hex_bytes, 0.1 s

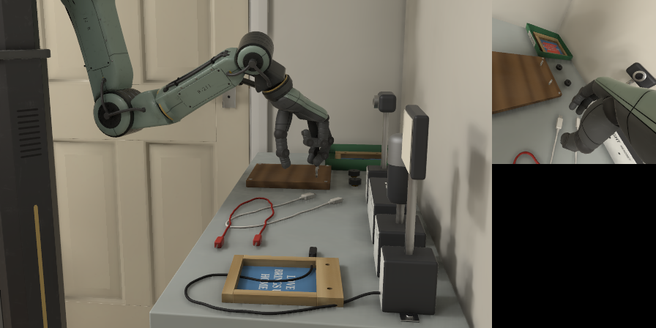R 117 279 1309, 0 100 0, 89 0 46, 52, tips 20 21 149, 31 92 150, 8 92 150, -14 49 80. Base. Camera 373, 0 22 98, 100 1 0

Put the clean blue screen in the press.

8008008008008008008CF80080080080080080080080080080080080071F804786
